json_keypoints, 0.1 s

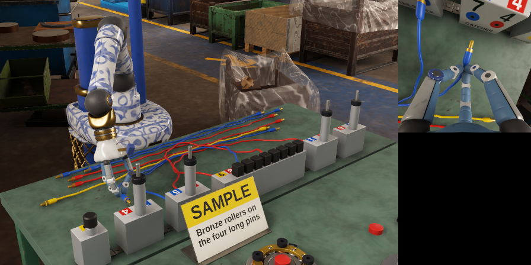R 598 -316 77, 36 -3 -93, -26 -96 -7, 0, tips 0 -11 147, 7 4 148, -2 5 143. Base. Camera 1652 -839 764, -73 56 -40, 61 79 -1
{"arm": {"points": [554.2, -312.5, 189.2, 600.3, -306.2, 78.1, 595.0, -325.6, 76.7], "thumb": [0.0, -11.2, 147.2], "index": [6.6, 4.2, 148.5], "middle": [-2.3, 4.7, 143.3]}, "base": [0.0, 0.0, 0.000]}

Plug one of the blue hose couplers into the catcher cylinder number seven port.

{"arm": {"points": [573.7, -311.8, 172.7, 623.1, -291.7, 62.9, 613.4, -335.0, 59.6], "thumb": [0.0, 14.2, 131.5], "index": [-23.4, -13.9, 122.4], "middle": [16.7, -9.4, 126.2]}, "base": [0.1, 0.0, 0.000]}
